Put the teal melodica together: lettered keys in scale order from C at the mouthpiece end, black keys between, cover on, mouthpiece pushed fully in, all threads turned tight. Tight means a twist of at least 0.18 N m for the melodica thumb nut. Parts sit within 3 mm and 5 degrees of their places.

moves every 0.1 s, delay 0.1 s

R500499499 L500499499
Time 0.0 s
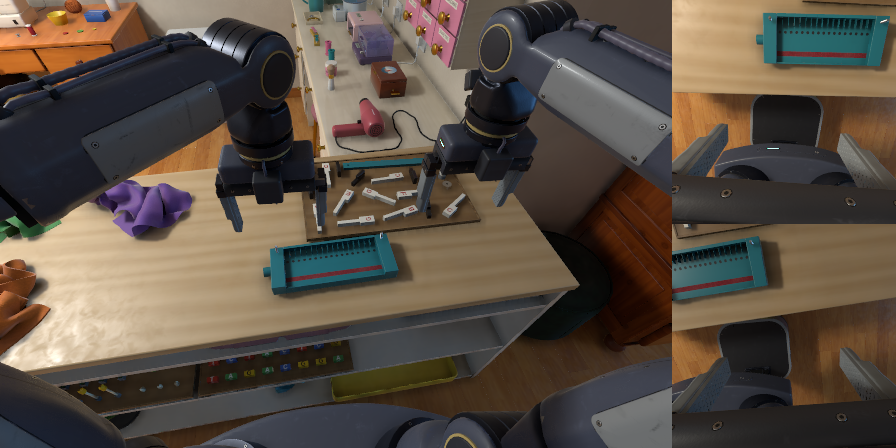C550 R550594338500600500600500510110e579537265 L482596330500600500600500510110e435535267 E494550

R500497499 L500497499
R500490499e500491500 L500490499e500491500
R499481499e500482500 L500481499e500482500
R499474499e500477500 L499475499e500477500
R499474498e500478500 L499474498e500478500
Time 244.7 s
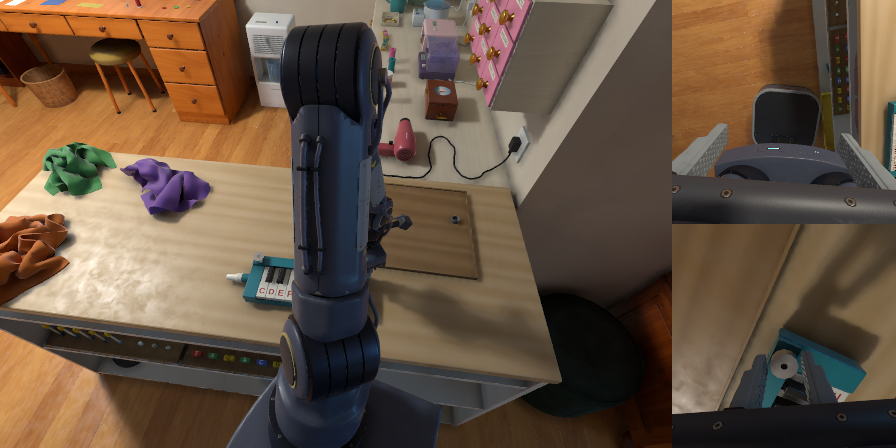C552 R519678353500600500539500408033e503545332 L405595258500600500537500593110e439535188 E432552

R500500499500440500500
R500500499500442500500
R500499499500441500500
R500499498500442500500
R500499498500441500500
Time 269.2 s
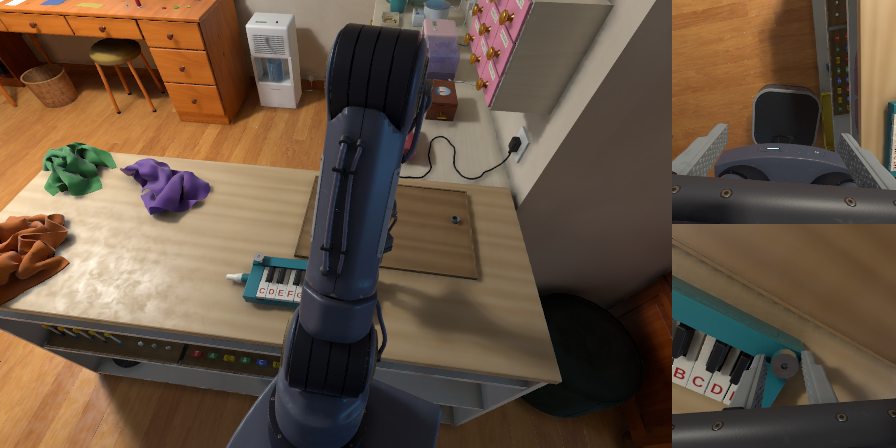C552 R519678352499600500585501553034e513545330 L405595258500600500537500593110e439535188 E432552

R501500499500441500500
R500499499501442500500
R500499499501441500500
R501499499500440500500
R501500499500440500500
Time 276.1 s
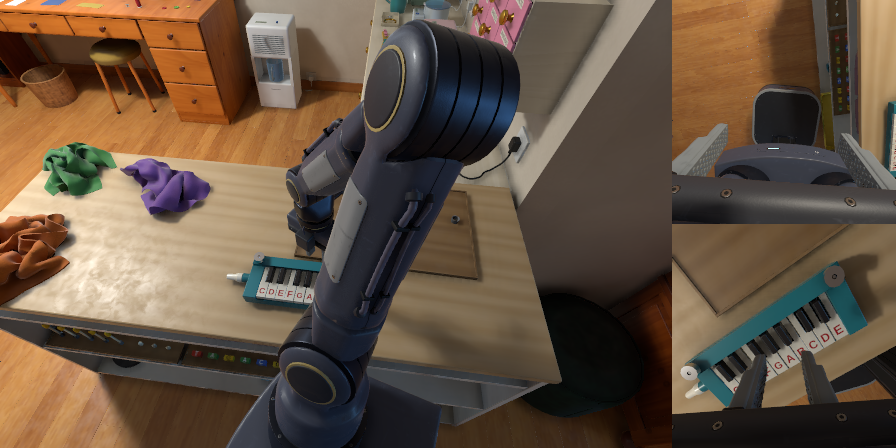C552 R493656348500600500580500441034e522537308 L405595258500600500537500593110e439535188 E432552

R468488493499472501500
R483493496500486501500
R494497498500495501500
R500499499
hold
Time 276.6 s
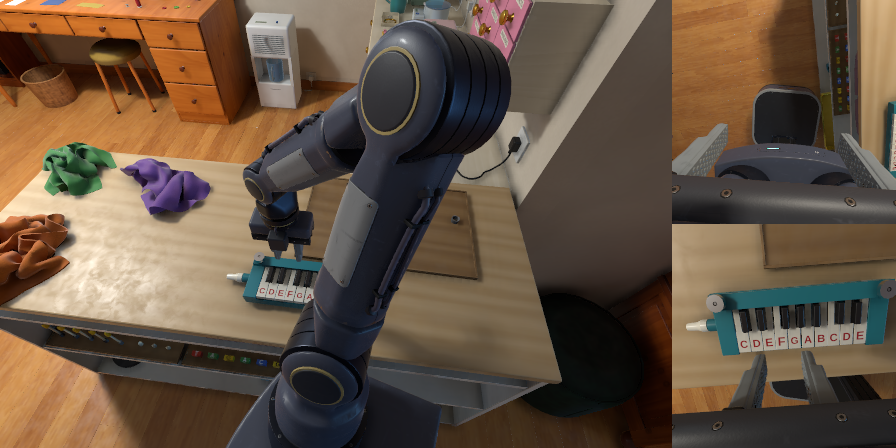C552 R477650345500600500599500487034e521537309 L405595258500600500537500593110e439535188 E432552

hold
hold
hold
hold
hold
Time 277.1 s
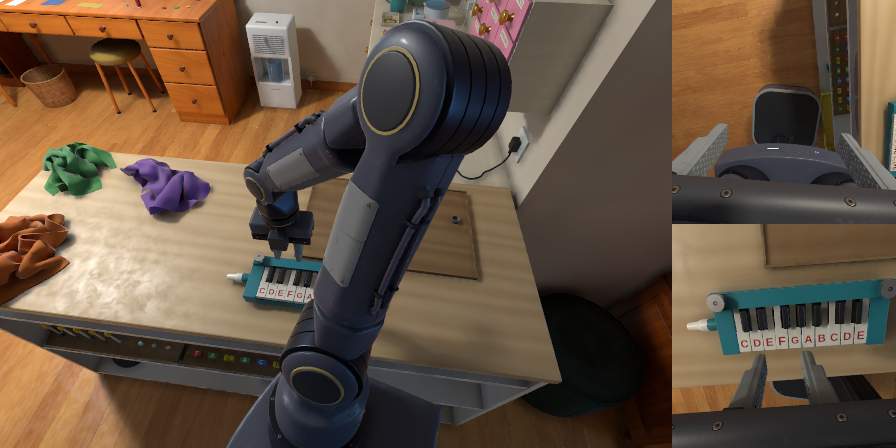C552 R477651345500600500599500487034e521537309 L405595258500600500537500593110e439535188 E432552

hold
hold
hold
hold
hold
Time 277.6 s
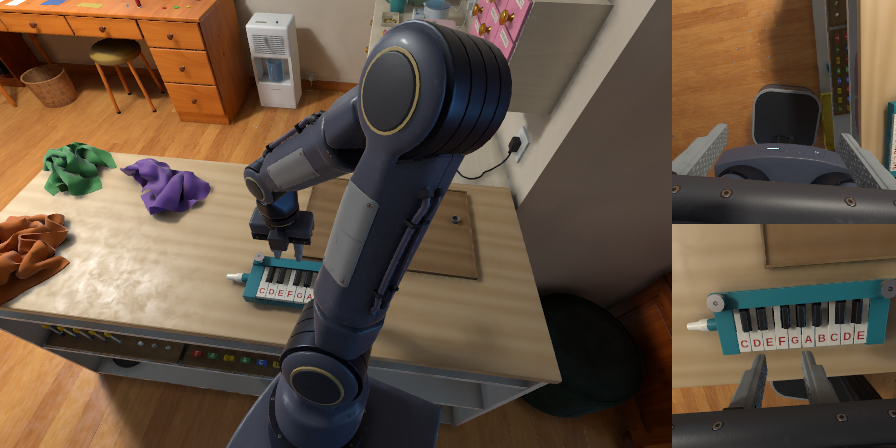C552 R477651345500600500599500487034e521537309 L405595258500600500537500593110e439535188 E432552

done
